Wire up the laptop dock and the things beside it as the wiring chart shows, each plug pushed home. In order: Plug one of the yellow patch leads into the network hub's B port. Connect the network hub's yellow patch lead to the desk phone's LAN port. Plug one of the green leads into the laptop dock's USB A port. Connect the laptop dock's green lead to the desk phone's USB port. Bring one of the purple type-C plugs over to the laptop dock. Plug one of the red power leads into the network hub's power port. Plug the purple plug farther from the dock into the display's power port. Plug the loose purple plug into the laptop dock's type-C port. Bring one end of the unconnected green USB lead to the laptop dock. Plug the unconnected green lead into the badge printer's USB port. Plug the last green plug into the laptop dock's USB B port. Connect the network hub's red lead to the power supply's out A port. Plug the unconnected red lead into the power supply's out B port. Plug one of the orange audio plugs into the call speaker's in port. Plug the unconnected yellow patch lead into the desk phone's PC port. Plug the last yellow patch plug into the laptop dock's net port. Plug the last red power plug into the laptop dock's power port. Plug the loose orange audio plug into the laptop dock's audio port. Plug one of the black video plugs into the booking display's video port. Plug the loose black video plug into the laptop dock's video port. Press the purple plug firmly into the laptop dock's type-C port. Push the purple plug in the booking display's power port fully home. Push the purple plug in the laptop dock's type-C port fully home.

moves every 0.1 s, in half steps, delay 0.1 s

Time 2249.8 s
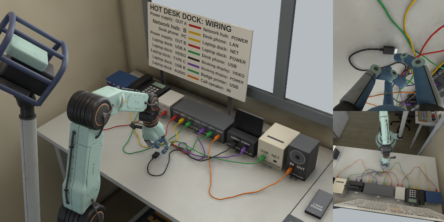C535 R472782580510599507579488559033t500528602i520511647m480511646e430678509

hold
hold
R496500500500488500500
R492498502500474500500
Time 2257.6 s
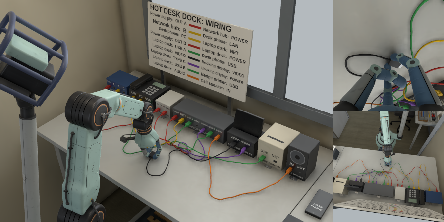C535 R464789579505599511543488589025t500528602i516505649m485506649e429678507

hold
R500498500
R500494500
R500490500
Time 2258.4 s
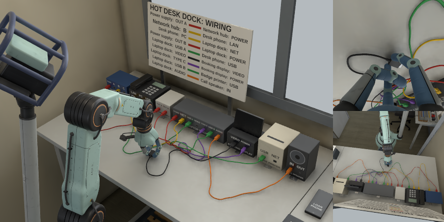C535 R464786579505599510543488589025t500528602i516506649m485506649e429677506

hold
hold
R504496500500502500500
R509490499500504500500
R511488498500506500500
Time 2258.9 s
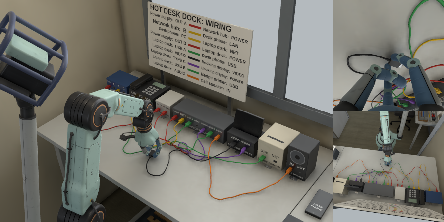C535 R464786579505599510544488589025t500528602i516506649m485506649e429677506

R512486500500508500500
R513486499500510500500
R515484498500510500500
R515484498500510500500
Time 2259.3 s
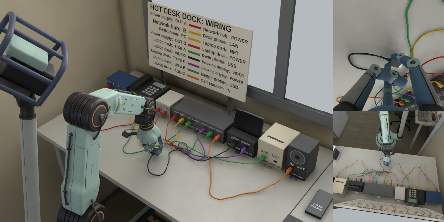C535 R467783578506599510549488586025t500528602i516506649m485506649e429677506

R518486499500510500500
R517486497499510498500
R517486497499510498500
R517486497500508500500
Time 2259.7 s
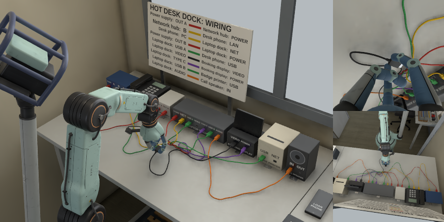C535 R471780578507599509556488582025t500528602i516506649m485506649e429677505

R519488496500508500500
R517488497500510500500
R515490498500510500500
R515492498500508500500
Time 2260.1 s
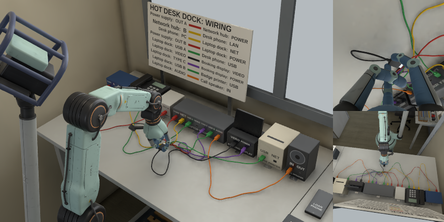C535 R474777577507599509561488578025t500528602i516506649m485506649e429677505

R512492497
R508496498500502500500
hold
R500500500
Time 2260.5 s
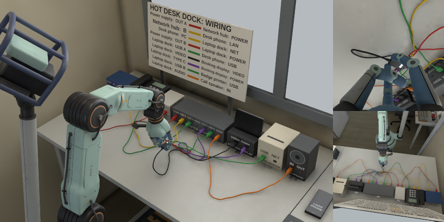C535 R477775577507599509564488576025t500528602i516506649m485506649e429677505

hold
hold
R507496505500502500500
R516494507500504500500
R519492510500504500500
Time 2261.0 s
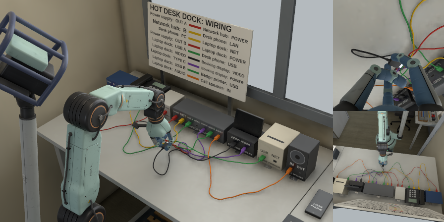C535 R478775577508599509565488575025t500528602i516506649m485506649e429677506

R522492510500504500500
R524494509500504500500
R525492511
R524492514
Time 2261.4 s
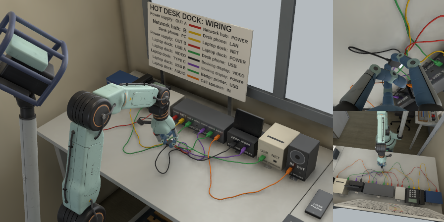C535 R483773579508599509567489573025t500528602i516506649m485506649e431678508

R528496516
R529496518501502497500
R529496518
R529496518500500500500
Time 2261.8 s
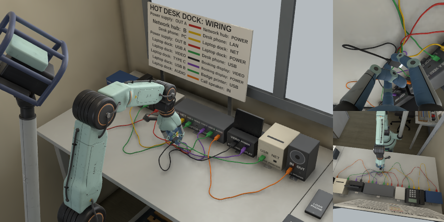C535 R489772582508599509568488573025t500528602i516506649m485506649e434680512

R532498519
R532498519
R530498520
R528498521
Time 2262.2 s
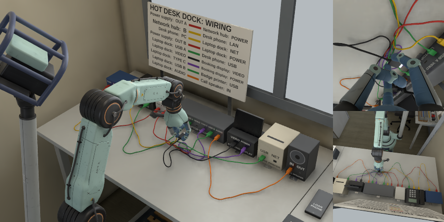C535 R495771587508599509568488573025t500528602i516506649m485506649e438683517

R529500522
R528500521
R526500522
R526500522502498499500
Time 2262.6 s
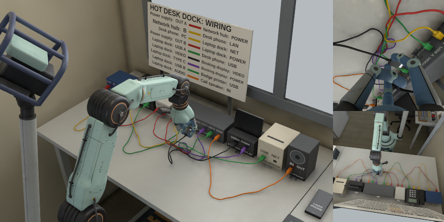C535 R502771591508599508568488573025t500528602i516506649m485506649e443686522

R526502522
R524502521
R521502520499498498500
R520500518
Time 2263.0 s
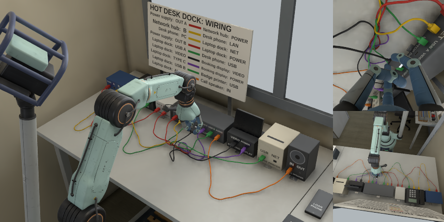C535 R507771596508599509567488573025t500528602i516506649m485506649e447690526

R519502517500498500500
R517502518
R514502515502498499500
R508500509
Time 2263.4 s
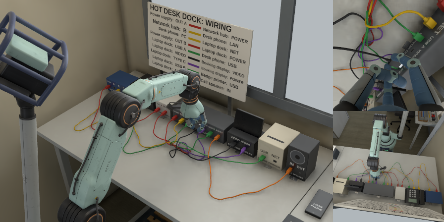C535 R512771600508599509566488574025t500528602i516506649m485506649e450694530

hold
R500500500
hold
hold
R493504504
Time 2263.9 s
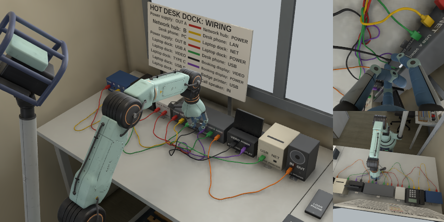C535 R513772601508599509565487575025t500528602i516506649m485506649e451695531

R487510510
R482514513503500501500
R479516515
R477518516503500501500
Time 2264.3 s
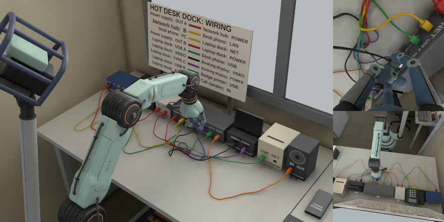C535 R510774603508599510565487575025t500528602i516506649m485506649e450695531

R477520516503500501500
R485522514503500501500
R491526512503500501500
R499522514504500500500
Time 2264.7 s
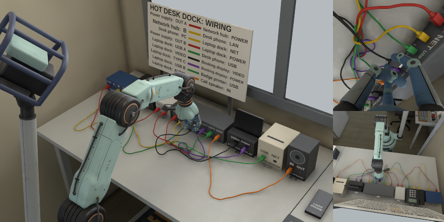C535 R506778606508599512565486574025t500528602i516506649m485506649e449695532

R503516512
R503508505
hold
R500500500
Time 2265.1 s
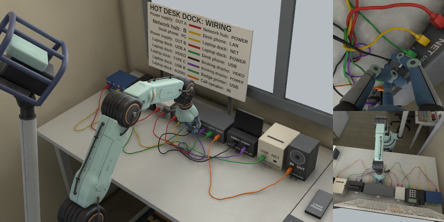C535 R506782608508599514565485574025t500528602i516506649m485506649e450696534

hold
hold
hold
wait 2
R504500502503502498500
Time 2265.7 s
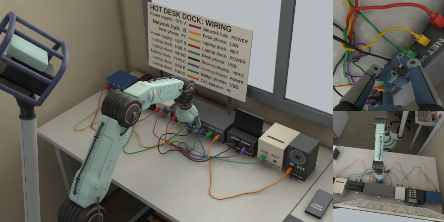C535 R506782608508599514565484574025t500528602i516506649m485506649e450696534

R506500506505502497500
hold
hold
hold
